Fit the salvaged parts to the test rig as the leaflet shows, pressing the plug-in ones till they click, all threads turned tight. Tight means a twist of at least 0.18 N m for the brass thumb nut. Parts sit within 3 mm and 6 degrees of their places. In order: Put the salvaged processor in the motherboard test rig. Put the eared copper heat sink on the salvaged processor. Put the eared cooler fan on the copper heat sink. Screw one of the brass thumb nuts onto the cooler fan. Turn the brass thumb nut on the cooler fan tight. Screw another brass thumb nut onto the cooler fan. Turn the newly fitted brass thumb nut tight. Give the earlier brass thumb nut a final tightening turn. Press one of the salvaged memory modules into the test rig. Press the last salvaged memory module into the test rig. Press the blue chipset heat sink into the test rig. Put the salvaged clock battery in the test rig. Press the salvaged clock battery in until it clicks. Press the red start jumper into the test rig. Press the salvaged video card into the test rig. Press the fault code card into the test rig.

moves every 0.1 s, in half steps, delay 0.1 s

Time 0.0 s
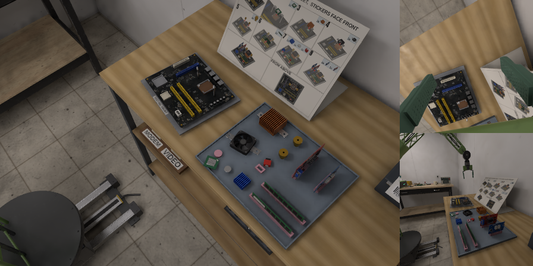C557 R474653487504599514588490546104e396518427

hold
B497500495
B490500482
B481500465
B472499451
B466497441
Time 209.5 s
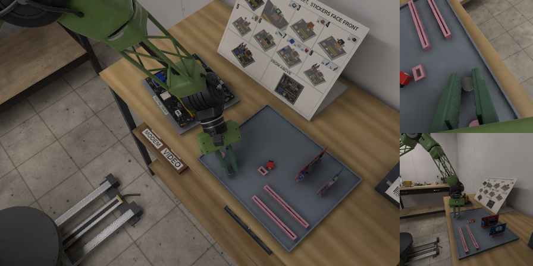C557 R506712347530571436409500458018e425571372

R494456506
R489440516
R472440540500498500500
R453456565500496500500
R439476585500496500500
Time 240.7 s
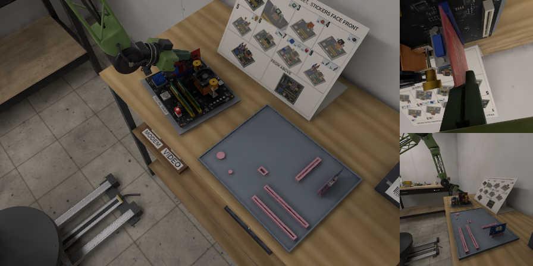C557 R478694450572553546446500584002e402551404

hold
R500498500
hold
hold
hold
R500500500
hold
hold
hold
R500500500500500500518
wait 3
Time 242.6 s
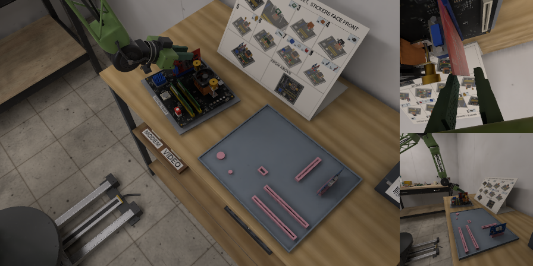C557 R478690449572553546446500584024e401546402

R549472445498498504500
R568490423498496504500
R581502410498496504500
R582504407497496506500
R582504407497496506500
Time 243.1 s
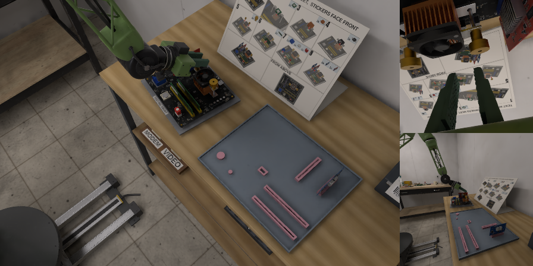C557 R495686430569556546444500583024e409545382

R583506404498498504500
R582506407498498504500
R582506407496496505500
R584504406496496505500
R583506404499496505500
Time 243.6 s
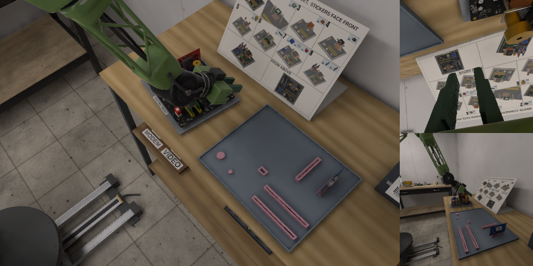C557 R518688404564561547441500581024e419551360

R581506405499496505500
R582506407496498505500
R582504407496498505500
R582506407498496504500
R583506404498496504500
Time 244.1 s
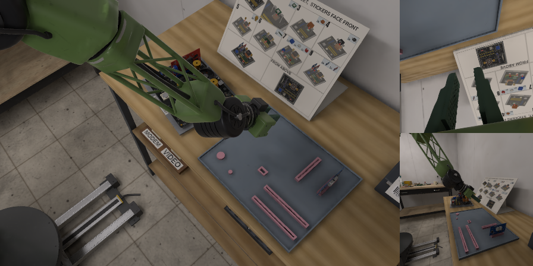C557 R541689378559565547439499579024e428563340

R582506407498496504500
R582506407498498504500
R582506407496498505500
R576508416498496504500
R566512424498498504500
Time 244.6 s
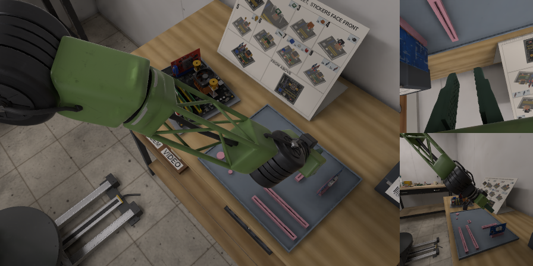C557 R563691352554570547436498577024e435583323

R547514446
R528512472
R511506491
R502504496500500500500
hold
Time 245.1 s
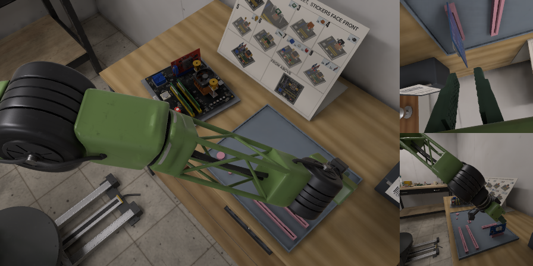C557 R572694342553571547436498576024e438594318

hold
R500512500
R500524500
R500538500503500501500
R499544498
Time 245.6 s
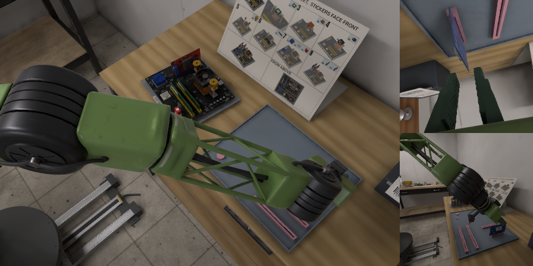C557 R572697341553571547436497576024e438597318

R499536498
R500518500
hold
hold
hold
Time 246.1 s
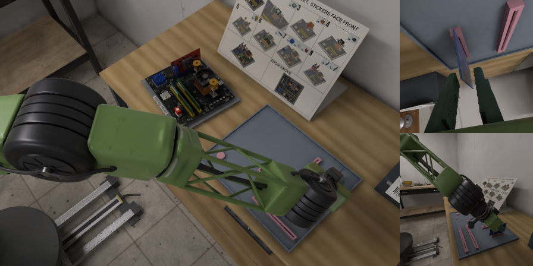C557 R572704341553570548436497576024e439601317

R500500500
R500502500501500502476
hold
hold
hold
hold
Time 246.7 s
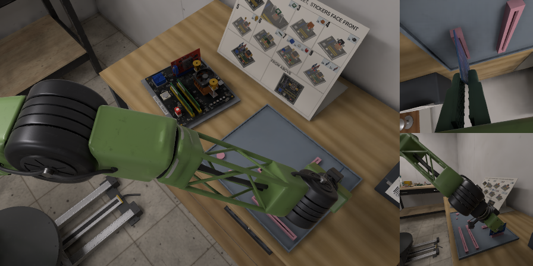C557 R572704341552571548436496576008e439602317

hold
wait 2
R500496500
R500490500
R500474500
R497456502
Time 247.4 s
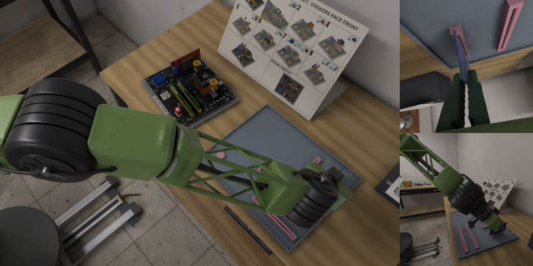C557 R572701341552571548436496576007e439600317

R490430511
R481410523
R465412539
R451428555498502501500
R439454573
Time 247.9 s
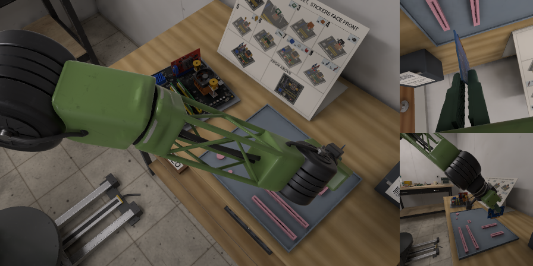C557 R565681349553570547436496577007e433576323

R427478585500502500500
R421494591500502500500
R418498593498502501500
R416500594498502501500
R416502594498502501500
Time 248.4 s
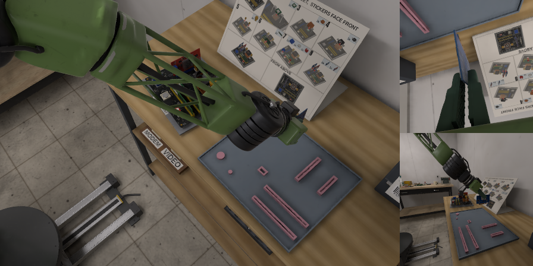C557 R543678375555570545438497579007e424555340

R418500593500504500500
R419500595500504500500
R416502594498502501500
R416500594498502501500
R418500593500502500500
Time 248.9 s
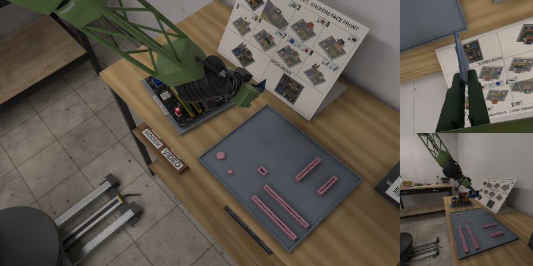C557 R520678401556571543441498581007e415542359

R419500595499504498500
R419502595
R419500595498504501500
R420500592
R416502594500502500500
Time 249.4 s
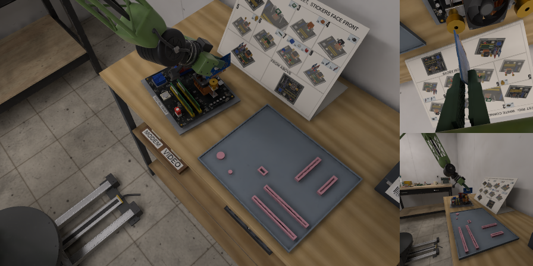C557 R498678427558571540444499583007e404535379

R418502593500504500500
R420500592
R421502591499502498500
R426512583497502499500
R446534562498502501500
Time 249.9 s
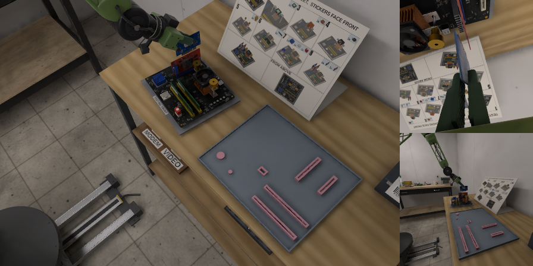C557 R476679452560571538446500584007e391532400

R467554538500502500500
R485566518
R494564506
R500548500
R502528499
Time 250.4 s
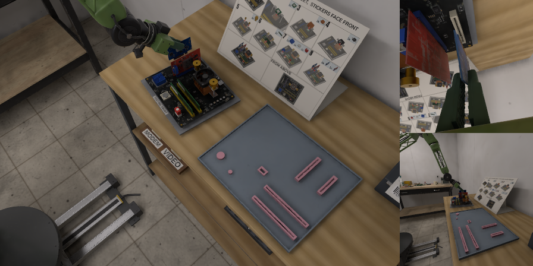C557 R471695457560571538447500585007e395544409

R500510500
hold
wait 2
R499504498
R497508499
R497510499
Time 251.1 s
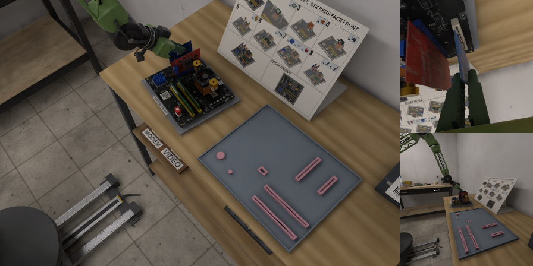C557 R471696457560571538447500585007e396545409

R500510500
R500512500
R500512500
R500512500
R501512502
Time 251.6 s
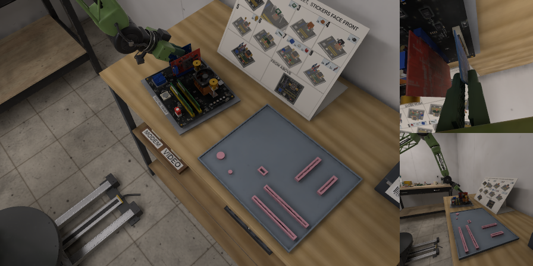C557 R471699457560571538447500585007e397548410

R501512502
R501516502
hold
hold
R501508502
R501504502
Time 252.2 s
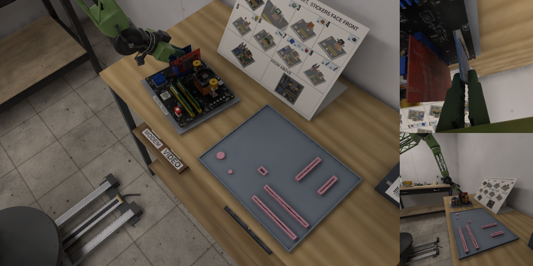C557 R471700457560570538447501585007e397548410

R501498502
R501496502
hold
hold
R500500500500500500500
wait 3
R500500500500500500510
R500500500500500500507
hold
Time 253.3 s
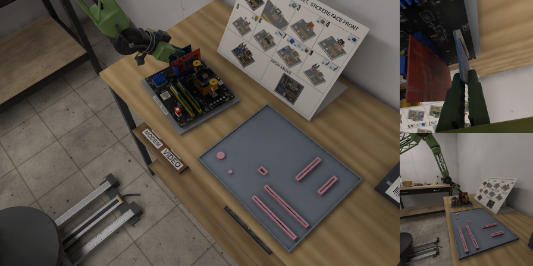C557 R471700457560571537447501585010e397548410

hold
R500496500
R501478502
R500454500503500501500
R495424496
